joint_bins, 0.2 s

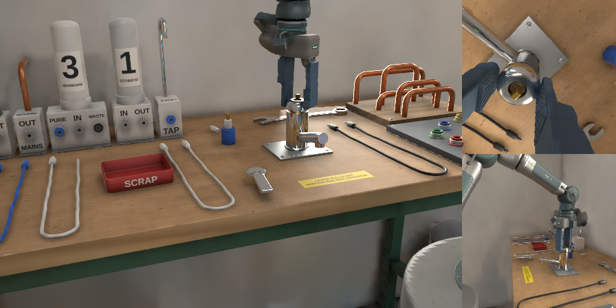R joints -18 22 94 1 62 72, 554 173 113, 2 2 -100, 81 58 3, 47. Torso joints 69. Camera -399 479 360, 92 -16 -35, -19 -98 -3

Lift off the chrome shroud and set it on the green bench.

127 127 130 132 130 41 107 128
